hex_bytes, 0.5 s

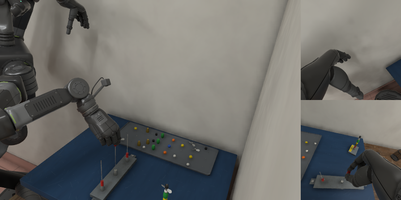R -93 522 690, 21 95 25, 71 3 -70, 0, tips 16 35 124, 16 55 126, 7 45 64, -10 42 57, -22 41 52. L -302 224 1084, -5 99 9, -44 6 -90, 96, tips 15 12 123, 21 -106 124, 4 -106 125, -13 -107 122, -28 -104 102. Base. Camera 693, 3 45 89, 100 -6 0

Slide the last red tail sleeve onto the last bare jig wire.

78880C975800800800FFF800800800800800800800800800800800800800800800800800800800800800000800800800800800800800800800800800800800800800800800800
